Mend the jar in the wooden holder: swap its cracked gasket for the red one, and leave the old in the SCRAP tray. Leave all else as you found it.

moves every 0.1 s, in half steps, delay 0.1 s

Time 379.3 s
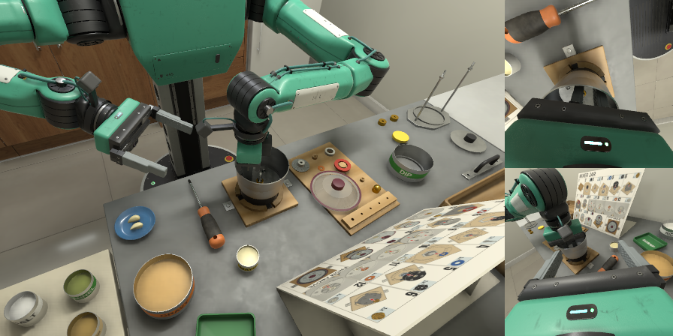C547 R469592342594526478477500403110e328554359 L501625354500600500502500600015e572586413

L502492501
L504482501
L504478501500526500500
L503488503500570500500
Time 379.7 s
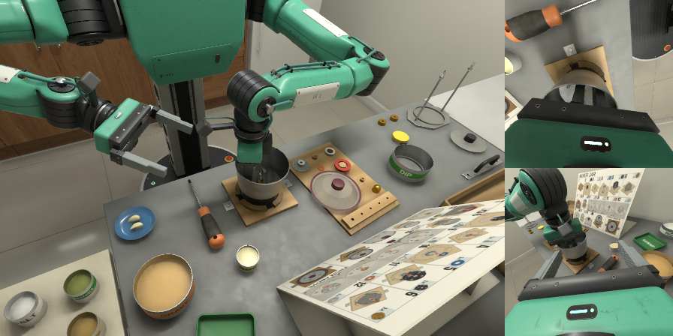C547 R469592342594526478477500403110e328554359 L501624354500600500502500600015e572585413

L503496503500602500500e504488501
L503498503500612500500
L502498501500614500500
L500498503502614501500e501486498
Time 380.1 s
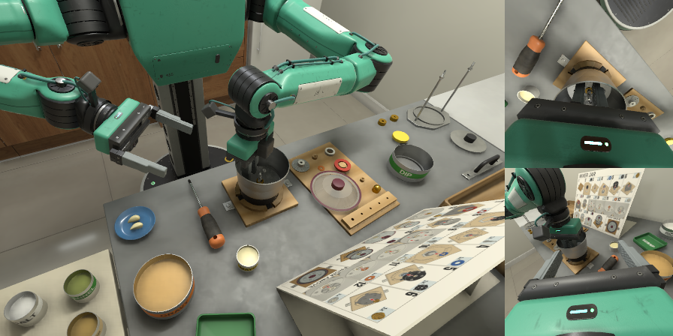C547 R469592342594526478477500403110e328554359 L502623354501600500561500579015e572582413

L500498503502614501500
L500498503499614502500
L500498503499616502500
L500498503500614500500
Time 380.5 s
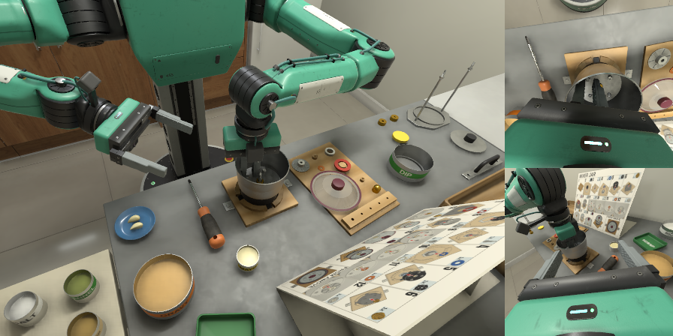C547 R469592342594526478477500403110e328554359 L502623354500600500600500508015e573580413

L500498503500614500500e500486497
L500498503500614500500
L500498503500616500500
L500498503500614500500
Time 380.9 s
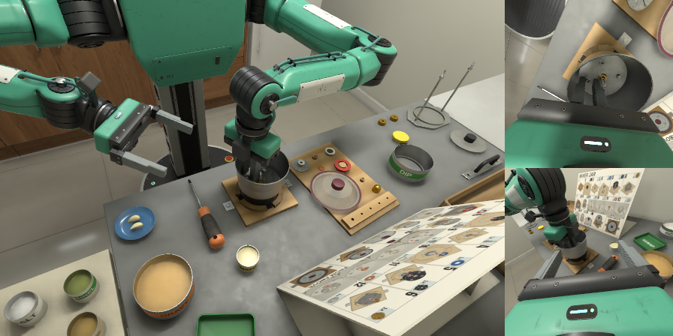C547 R469592342594526478477500403110e328554360 L502623354500600500573500431015e573578413

L500498503500614500500e500492500
L500498503500614500500
L500498503500614500500
L500500503500616500500
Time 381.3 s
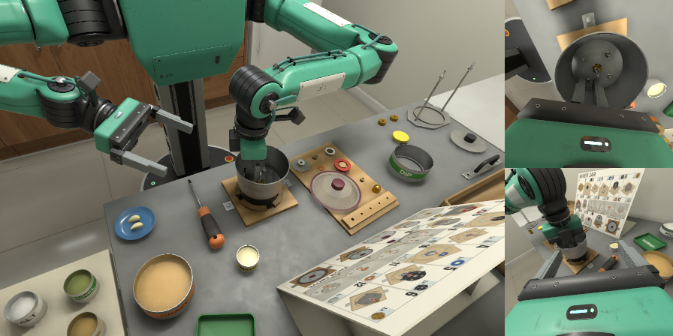C547 R469592342594526478477500403110e328554359 L502622354500600500498500400015e573577413

L500504503499590502500
L497514503499546502500
L496518505500512500500
hold
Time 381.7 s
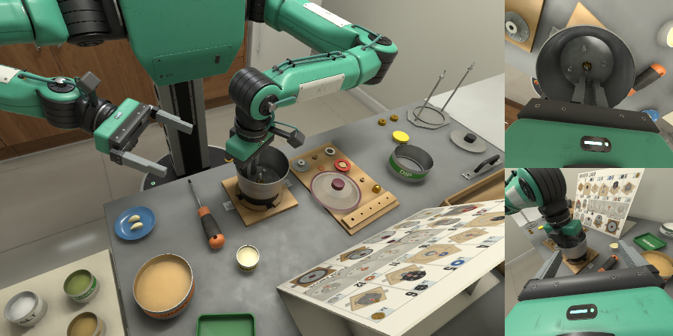C547 R469592342594526478477500403110e328554359 L501624354500600500440500420015e573578413

L500500503
hold
hold
L500498503500500500485
Le498496499
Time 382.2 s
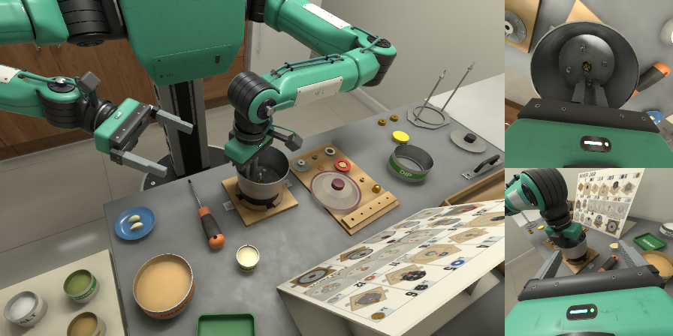C547 R469592342594526478477500403110e328554359 L501625354500600501440500420014e573578413

hold
hold
L500498503500474500500
L500498503500430500500
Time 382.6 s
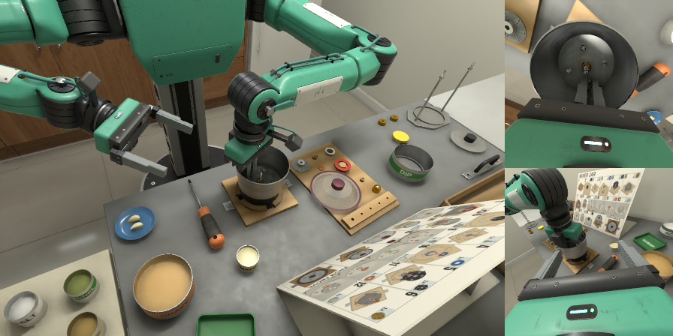C547 R469592342594526478477500403110e328554359 L501625354500600501441500419008e573578413

L500498503498398499500e500504500
L500498503498388499500
L500498503500386500500
L500498503500386500500
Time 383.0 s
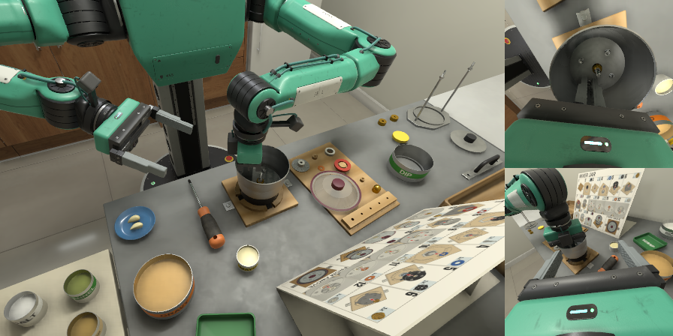C547 R469592342594526478477500403110e328554359 L501625354500600500510500400008e573579413

L502498504500386500500e500504500
L503500505501384498500
L503500505501384498500
L502500504501384498500
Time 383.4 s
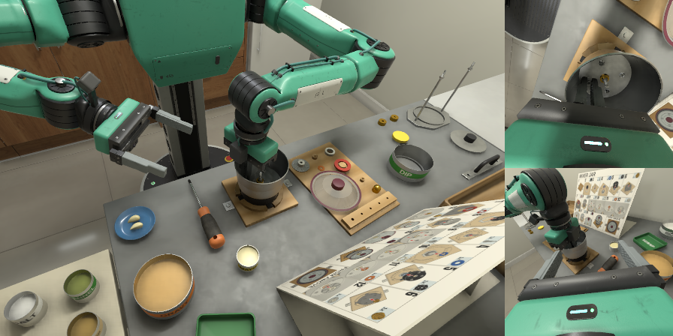C547 R469592342594526478477500403110e328554360 L501625354499600499580500440008e573580413

L502500504501384498500
L499500504501386498500
L500500506500384500500e496508499
L502500504500384500500
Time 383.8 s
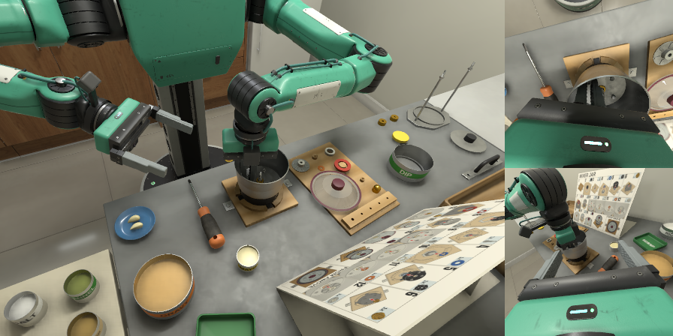C547 R469592342594526478477500403110e328554359 L501625354500600500598500520008e572583413

L502500504500386500500
L502500504501386498500
L499500504500386500500e494514498
L499500504500386500500
